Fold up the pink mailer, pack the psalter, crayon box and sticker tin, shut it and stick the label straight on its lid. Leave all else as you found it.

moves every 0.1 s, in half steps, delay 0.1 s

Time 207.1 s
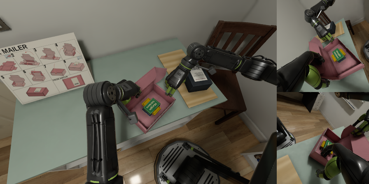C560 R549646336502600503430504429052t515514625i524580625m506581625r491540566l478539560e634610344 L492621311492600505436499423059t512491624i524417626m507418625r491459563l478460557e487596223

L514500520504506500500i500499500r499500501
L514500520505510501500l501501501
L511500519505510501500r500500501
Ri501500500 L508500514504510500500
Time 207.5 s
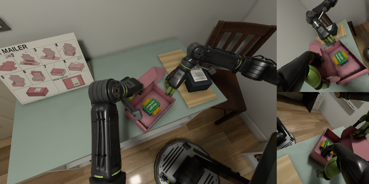C560 R549646336502600503430504429054t515514625i522586626m507578624r491540566l478539560e634610343 L495621314493599509434502425061t514493624i524416626m507418625r490459564l479461558e488596225

Ri502494500m500506504
Ri501494499 L502502503500500500500
Rm500507505 L498504492497494502500
Rm499508505 L491504480493494504500
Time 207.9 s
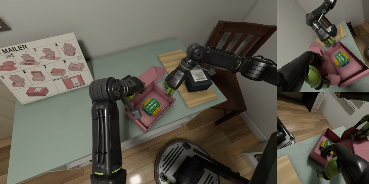C560 R549646336502600504430504429051t515514625i524582626m507578623r491540566l478539560e634610343 L495621315493599510432503426061t514493624i524416626m507417625r490459564l479461558e488596225

Ri500498500m499508505 L486502476499510505500r500500501
Rm499509505 L484502477505524509500
L484502477508532509500
Ri501499500m499509505 L483500480508534507500
